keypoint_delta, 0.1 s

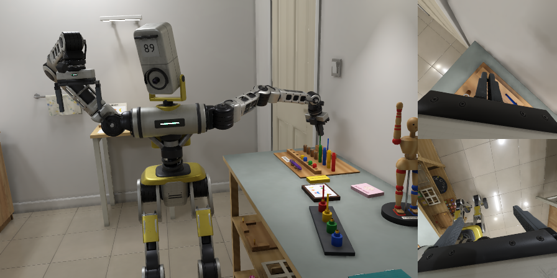R -432 162 1155, 0 100 0, -99 0 -13, 110. L 568 454 1810, 29 93 23, 61 0 -79, 4. Base. Camera 559, -1 24 97, 100 5 0

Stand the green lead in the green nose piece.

R500500500 L501471499495499505500499497 B500500500
